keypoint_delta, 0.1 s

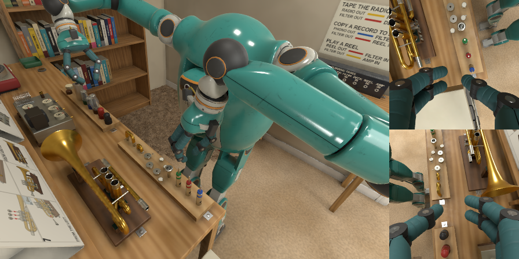R -335 324 644, 37 82 -43, -76 0 -65, 29, tips 0 -24 146, 12 22 147, -12 23 147. L 7 353 348, -21 97 9, 87 14 47, 19, tips 0 19 145, 12 -17 146, -12 -17 146. Base. Camera 1397, 4 63 77, 100 -6 0

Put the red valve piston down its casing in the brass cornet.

R500501500503501503497501497t500500500i500501500m500501500 L490512510528503491515506497t500501500i500499500m500499500 B500500500
